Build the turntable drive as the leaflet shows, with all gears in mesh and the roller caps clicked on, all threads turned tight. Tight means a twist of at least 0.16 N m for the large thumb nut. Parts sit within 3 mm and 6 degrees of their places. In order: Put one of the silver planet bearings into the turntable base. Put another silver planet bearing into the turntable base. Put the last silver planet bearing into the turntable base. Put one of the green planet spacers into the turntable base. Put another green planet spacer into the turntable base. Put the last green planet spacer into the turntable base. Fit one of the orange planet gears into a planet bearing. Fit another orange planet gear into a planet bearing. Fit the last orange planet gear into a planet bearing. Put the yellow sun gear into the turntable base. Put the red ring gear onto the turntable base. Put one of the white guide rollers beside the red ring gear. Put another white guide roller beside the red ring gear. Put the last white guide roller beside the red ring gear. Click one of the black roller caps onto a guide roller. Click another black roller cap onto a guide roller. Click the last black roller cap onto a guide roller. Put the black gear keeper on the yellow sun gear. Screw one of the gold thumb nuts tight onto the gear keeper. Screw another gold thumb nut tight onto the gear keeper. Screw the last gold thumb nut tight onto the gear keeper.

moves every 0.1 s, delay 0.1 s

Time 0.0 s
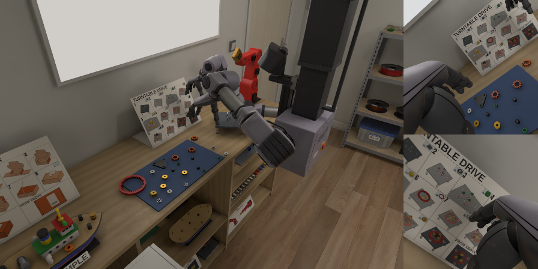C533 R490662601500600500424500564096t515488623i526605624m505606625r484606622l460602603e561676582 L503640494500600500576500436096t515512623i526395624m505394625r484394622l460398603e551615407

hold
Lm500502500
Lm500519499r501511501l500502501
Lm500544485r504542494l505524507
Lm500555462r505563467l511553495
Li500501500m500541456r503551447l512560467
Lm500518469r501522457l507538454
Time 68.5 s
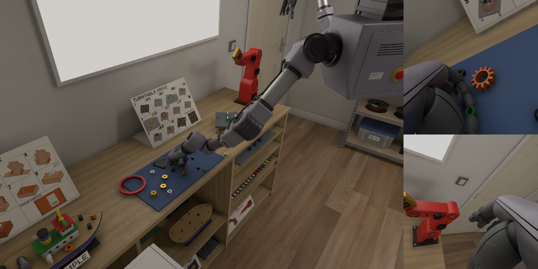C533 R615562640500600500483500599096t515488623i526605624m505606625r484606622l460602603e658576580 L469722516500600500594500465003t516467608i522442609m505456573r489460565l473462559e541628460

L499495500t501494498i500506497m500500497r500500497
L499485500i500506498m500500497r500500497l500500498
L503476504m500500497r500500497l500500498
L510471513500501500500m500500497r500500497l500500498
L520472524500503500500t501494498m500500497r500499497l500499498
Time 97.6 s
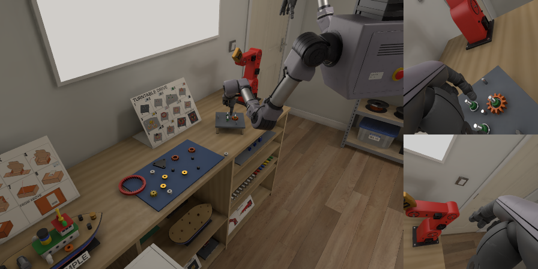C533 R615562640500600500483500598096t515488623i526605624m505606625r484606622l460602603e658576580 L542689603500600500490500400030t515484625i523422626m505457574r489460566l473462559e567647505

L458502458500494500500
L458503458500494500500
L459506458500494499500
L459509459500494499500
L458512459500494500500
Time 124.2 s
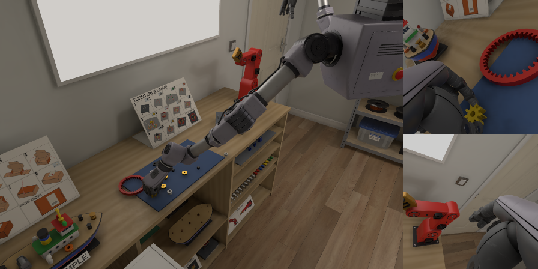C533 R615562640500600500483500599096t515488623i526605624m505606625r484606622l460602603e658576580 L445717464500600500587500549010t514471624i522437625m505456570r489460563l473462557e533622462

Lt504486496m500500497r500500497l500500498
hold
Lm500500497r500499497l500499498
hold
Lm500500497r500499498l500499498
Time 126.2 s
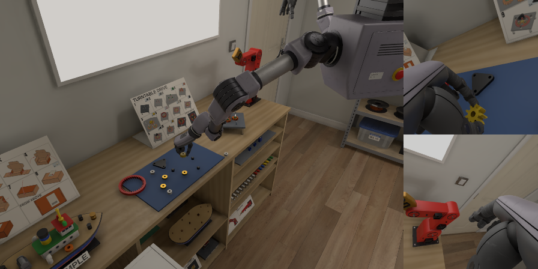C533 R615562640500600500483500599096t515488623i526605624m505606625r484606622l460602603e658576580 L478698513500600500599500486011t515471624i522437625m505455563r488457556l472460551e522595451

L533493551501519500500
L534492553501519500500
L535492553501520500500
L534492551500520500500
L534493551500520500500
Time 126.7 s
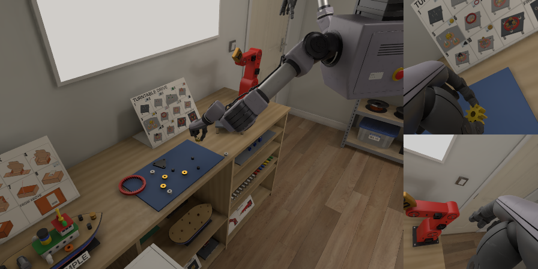C533 R615562640500600500483500599096t515488623i526605624m505606625r484606622l460602603e658576580 L497694541500600500587500451011t515471624i522437625m505455563r488457556l472460551e533616453

L535493553501520500500
L534493551500520500500
L534493552500520500500
L534495552500520500500
L534496552500520500500
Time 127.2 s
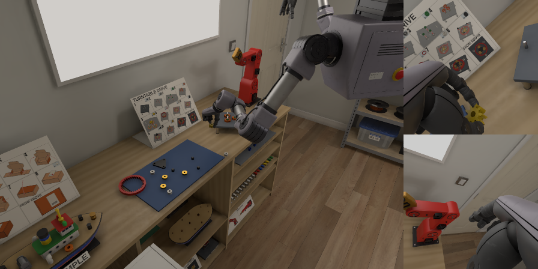C533 R615562640500600500483500599096t515488623i526605624m505606625r484606622l460602603e658576580 L515690569500600500564500423011t515471624i522437625m505455563r488457556l472460551e550639470

L534498551500520500500
L534498552500520500500
L535499553500520500500
L532499550501519500500
L528501542501516500500
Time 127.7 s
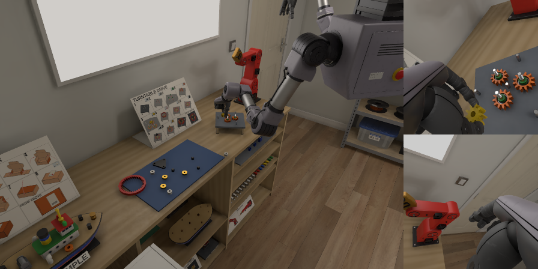C533 R615562640500600500483500599096t515488623i526605624m505606625r484606622l460602603e658576580 L534689597500600500531500405011t515471624i522437625m505455563r488457556l472460551e567649498

L521506532500513500500
L513512520500508500500
L505513508
L502508501
hold
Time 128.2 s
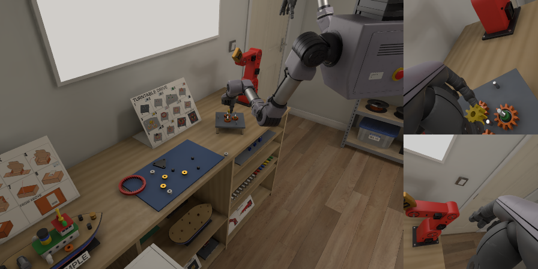C533 R615562640500600500483500599096t515488623i526605624m505606625r484606622l460602603e658576580 L544693612500600500512500401011t515471624i522437625m505455563r488457556l472460551e575648513

hold
Lt504486496i499514495l500499499
L500500500
L500501501500501500500
L500503501
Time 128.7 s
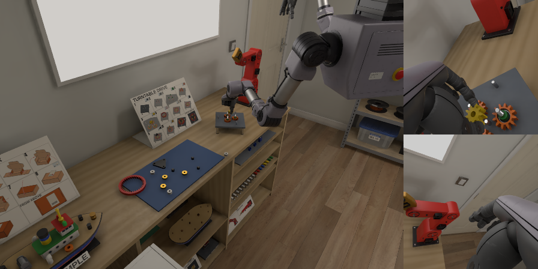C533 R615562640500600500483500599096t515488623i526605624m505606625r484606622l460602603e658576580 L544693612500600500512500401011t516472624i522437625m505455563r488457556l472460551e575648512

L500505500
L500506500
L500506500
L500505500
L500505500
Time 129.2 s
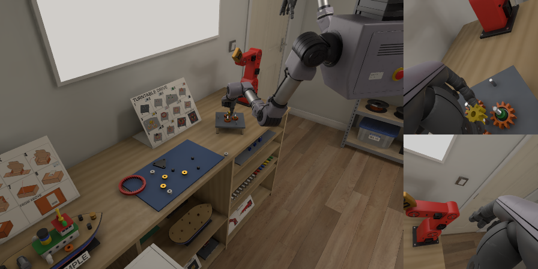C533 R615562640500600500483500599096t515488623i526605624m505606625r484606622l460602603e658576580 L544696612500600500511500401011t516472624i522437625m505455563r488457556l472459551e575648513

L500506500
L500506500
L500506500
L500505500
L500504500
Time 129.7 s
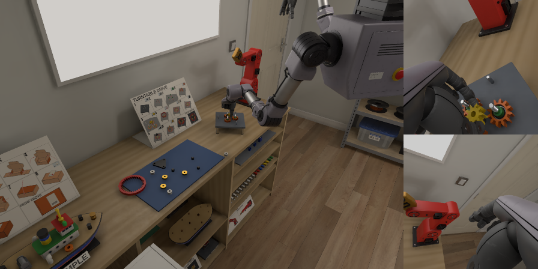C533 R615562640500600500483500599096t515488623i526605624m505606625r484606622l460602603e658576580 L544699612500600500511500401011t516472624i522437625m505455563r488457556l472459551e575648513

L500504500
L500503500
L500503500
L500503500
hold
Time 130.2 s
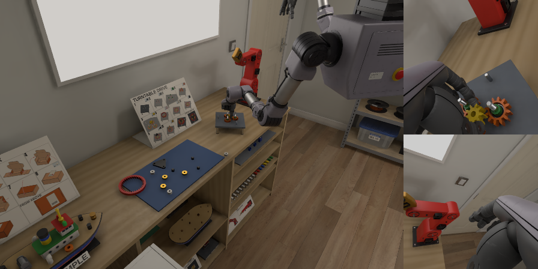C533 R615562640500600500483500599096t515488623i526605624m505606625r484606622l460602603e658576580 L544701612500600500512500401011t516472624i522437625m505455563r488457556l472459551e576648513

L500501500
hold
hold
hold
Lt501493499i499507498
Lt499500500i500501500
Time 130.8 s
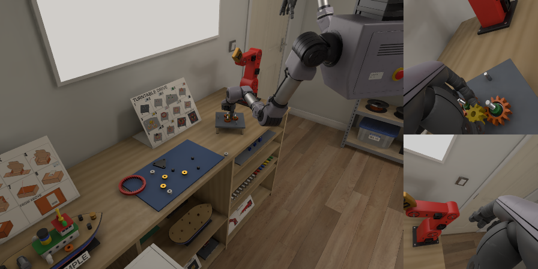C533 R615562640500600500483500599096t515488623i526605624m505606625r484606622l460602603e658576580 L544702612500600500511500401011t516472624i522437625m505455563r488457556l472459551e576648513

Lt500501500i500499500
hold
Lt501500500i500499500
Lt501501500i500499500
Lt500505500i500495500m500500501
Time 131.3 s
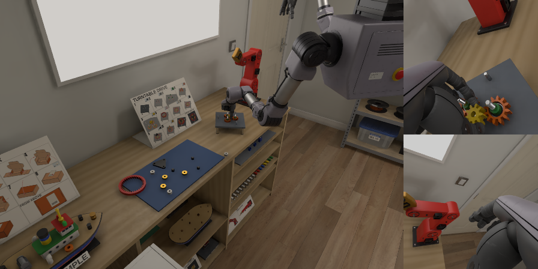C533 R615562640500600500483500599096t515488623i526605624m505606625r484606622l460602603e658576580 L544702612500600500512500401014t516474624i522435626m505455563r488457556l472459551e576648513

Lt500506500i501494500m500501505r500502505l500501504
Lt499504500m500502507r500501505
Li500498500m500502507r500500506l500501504
L500492500m500500506r500501505l500501504
L500478500t500499500m500499504r500501504l500501504
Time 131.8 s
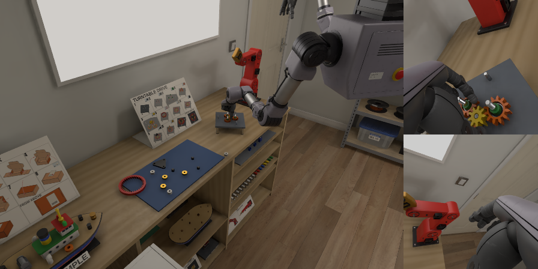C533 R615562640500600500483500599096t515488623i526605624m505606625r484606622l460602603e658576580 L544701612500600500511500401021t515479624i523429626m505458570r488458562l472461555e576648513

L500471500m500499503r500501503l500501504
L500474500l500501502
L500484500
L500493500
hold
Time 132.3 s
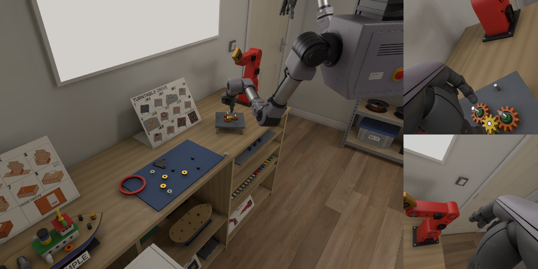C533 R615562640500600500483500599096t515488623i526605624m505606625r484606622l460602603e658576580 L544690612500600500512500401021t515478624i523429626m505456574r489460566l473462559e574648513

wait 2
Lt500502500i500497500m500500501
Lt499516502i502480499m500496513r500500506l500501502
Lt499537498i504461493m500472535r500491528l501501515
Lt500548488i505449482m500433536r497453547l496478541
Lt501541483m500417516r493415531l487435537
Lt501525484i502478486r493424510l482415505
